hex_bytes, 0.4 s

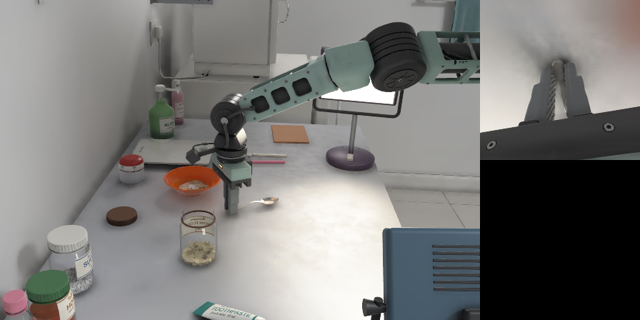R -8 569 1033, 1 100 1, -41 0 91, 12. Camera 586, 1 40 92, 100 -2 0

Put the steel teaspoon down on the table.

7FA80481F800800801FFF
